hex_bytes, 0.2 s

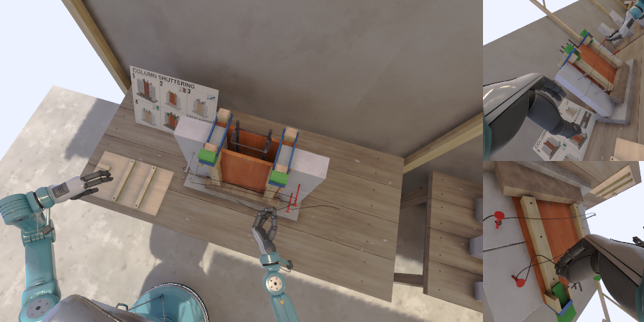R 126 882 155, 40 -33 86, -76 41 51, 0, tips 15 44 123, 22 51 125, 4 48 123. L -448 840 236, 41 82 40, -74 56 -37, 66, tips 15 -6 125, 21 -87 126, 4 -87 126. Base. Camera 1203, 2 93 36, 100 -2 0

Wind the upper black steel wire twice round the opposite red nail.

81D89B7D08CC67D536FFF8008008008008008008008008008008008008008008004F9800800800800800800800800800800800800
